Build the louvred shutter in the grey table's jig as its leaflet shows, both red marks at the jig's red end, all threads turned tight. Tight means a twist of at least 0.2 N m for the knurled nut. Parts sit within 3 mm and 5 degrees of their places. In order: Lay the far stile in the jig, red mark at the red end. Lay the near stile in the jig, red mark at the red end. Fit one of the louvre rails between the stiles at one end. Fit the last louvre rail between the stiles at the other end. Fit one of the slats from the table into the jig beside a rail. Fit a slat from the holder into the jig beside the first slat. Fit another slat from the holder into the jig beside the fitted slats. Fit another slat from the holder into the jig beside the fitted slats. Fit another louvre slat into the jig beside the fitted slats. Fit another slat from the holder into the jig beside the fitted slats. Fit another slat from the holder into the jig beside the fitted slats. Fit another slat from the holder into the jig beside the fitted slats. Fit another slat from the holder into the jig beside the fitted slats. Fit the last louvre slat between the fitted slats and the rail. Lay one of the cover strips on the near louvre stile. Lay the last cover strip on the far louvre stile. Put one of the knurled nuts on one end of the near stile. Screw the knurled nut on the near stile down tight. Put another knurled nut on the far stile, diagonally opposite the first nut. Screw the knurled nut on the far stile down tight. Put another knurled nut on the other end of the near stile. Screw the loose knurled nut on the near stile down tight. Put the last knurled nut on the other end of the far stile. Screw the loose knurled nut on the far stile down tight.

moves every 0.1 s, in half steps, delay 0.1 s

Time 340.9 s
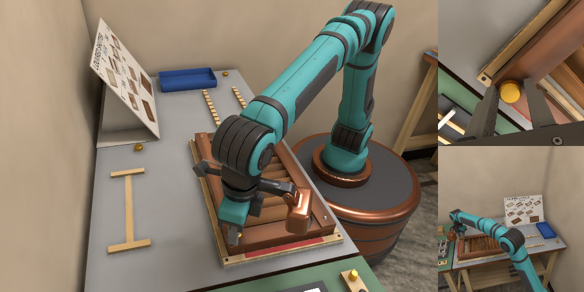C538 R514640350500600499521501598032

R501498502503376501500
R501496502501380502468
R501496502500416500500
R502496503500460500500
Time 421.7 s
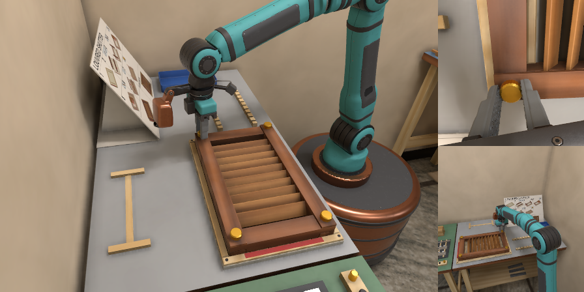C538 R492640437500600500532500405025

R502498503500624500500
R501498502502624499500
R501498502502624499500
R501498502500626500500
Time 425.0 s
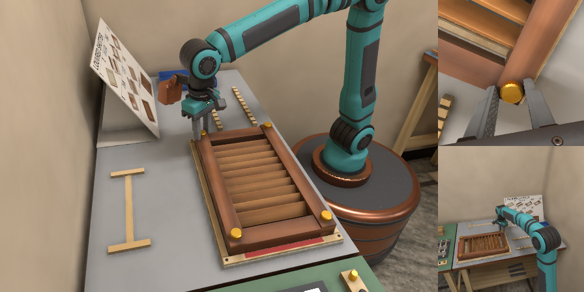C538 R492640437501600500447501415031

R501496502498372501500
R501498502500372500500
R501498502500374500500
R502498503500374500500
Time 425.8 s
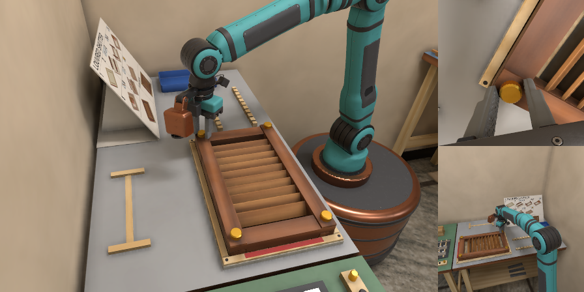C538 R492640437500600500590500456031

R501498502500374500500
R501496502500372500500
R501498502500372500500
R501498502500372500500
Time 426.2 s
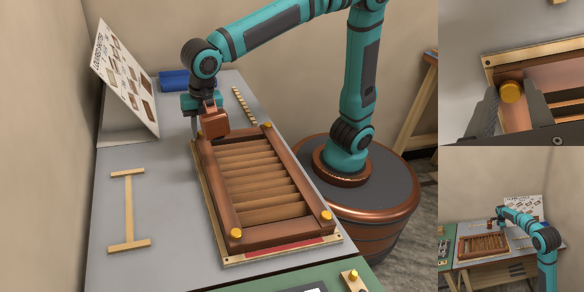C538 R492640437500600500593500537031

R501496502502374499500
R501496502502374499500
R501498502502372499500
R501498502500372500500
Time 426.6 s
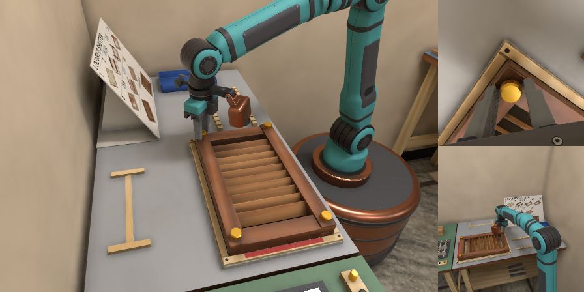C538 R492640437500600500535500594031

R501498502500386500468
R501496502500428500500
hold
hold
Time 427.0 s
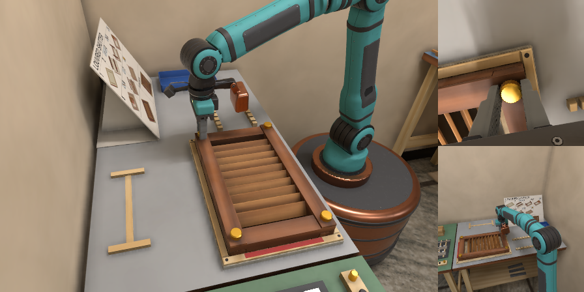C538 R492640437500600500473500596025

R502496503500514500500
R502498503500556500500
R502498503500596500500
R501498502500618500500
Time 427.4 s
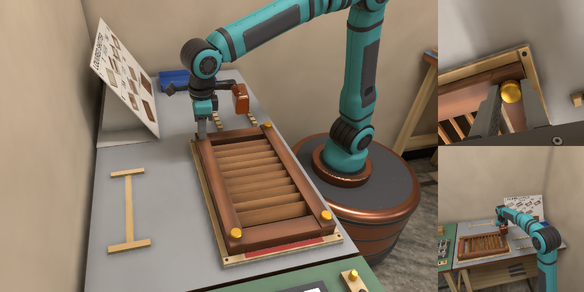C538 R492640437500600500493500600024

R501498502500624500500
R501498502500626500500
R501498502500626500500
R502498503500624500500
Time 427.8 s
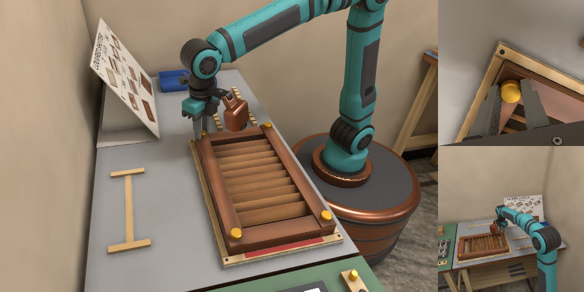C538 R492640437500600500568500574024

R502498503500624500500
R502498503500624500500
R501498502500626500500
R501498502498626501500
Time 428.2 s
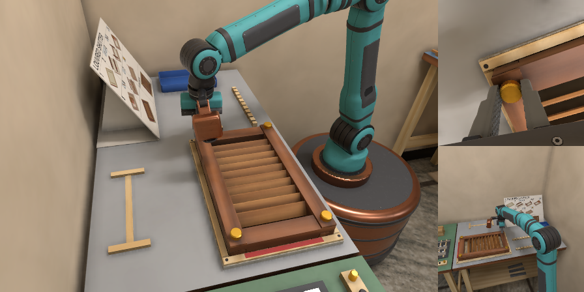C538 R492640437500600500600500501024

R501498502498624501500
R501498502498624501500
R501498502500624500500
R501498502500626500500
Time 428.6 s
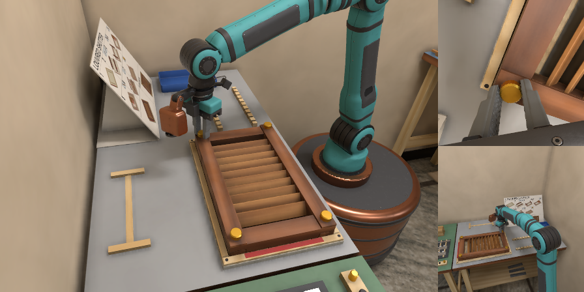C538 R492640437500600500569500428024

R501498502500626500500
R502498503500624500500
R502498503500624500500
R502498503500624500500
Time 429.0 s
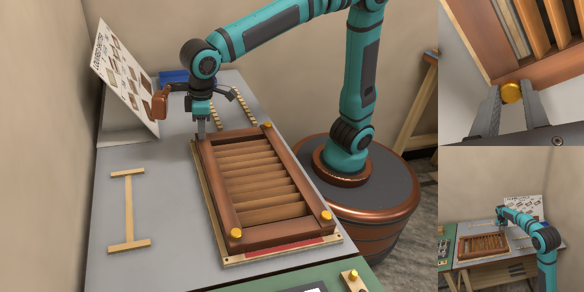C538 R492640437500600500495500400024

R501498502500626500500
R501498502500626500500
R501498502500624500500
R501498502500624500500
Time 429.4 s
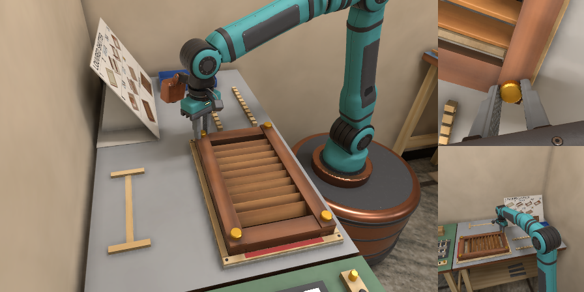C538 R492640437500600500423500436024

R502498503500624500500
R502498503500626500500
R502498503500626500500
R501498502500626500500
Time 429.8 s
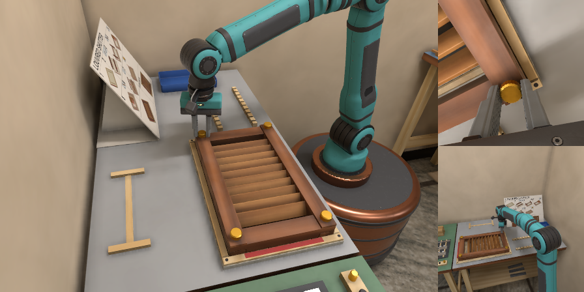C538 R492640437500600500401500512024

R501498502500624500500
R501498502500596500500
R502498503500552500500
hold
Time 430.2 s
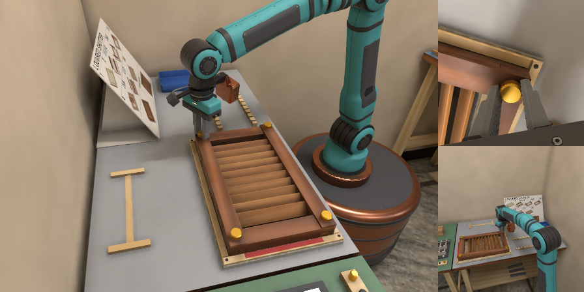C538 R492640437500600500432500574024

hold
hold
R502498503500500500510
R502498503500500500507
hold
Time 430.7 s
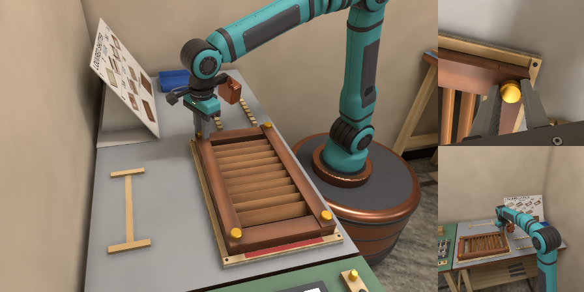C538 R492641437500600500435500576032

R501496502
R501496502500490500500
R501496502500452500500
R501498502500412500500
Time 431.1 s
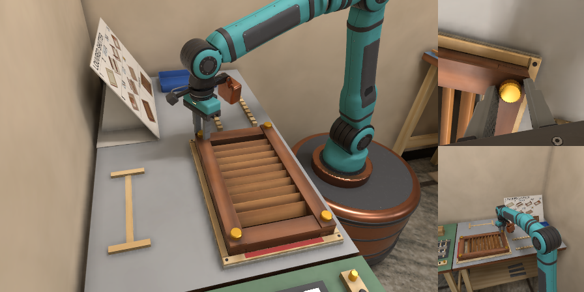C538 R492640437500600500434500575031

R501498502500386500500
R501498502500380500500
R501496502500378500500
R501496502501378502500
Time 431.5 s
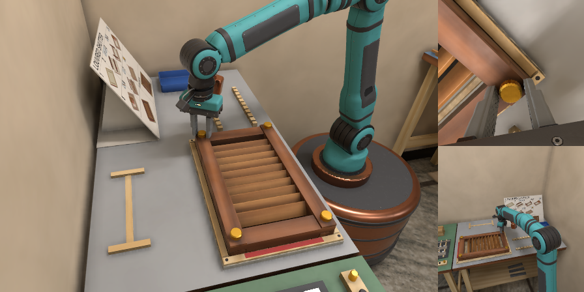C538 R492641437500600500402500519031

R503496501501380502500
R503496501498380501500
R501498502500380500500
R501498502500380500500
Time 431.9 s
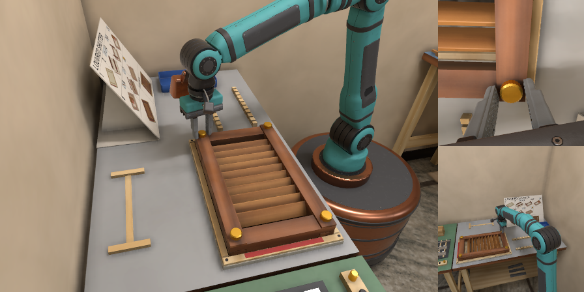C538 R492640437500600500417500444031

R501498502500380500500
R502496503498380501500
R502496503498380501500
R502496503498380501500
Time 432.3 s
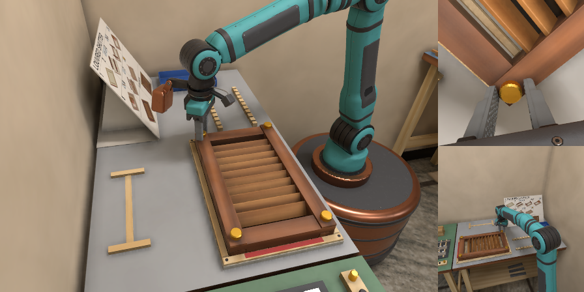C538 R492641437500600501482501402031

R501498502500380500500
R501498502500390500468
R501498502499428498500
R501496502499468498500
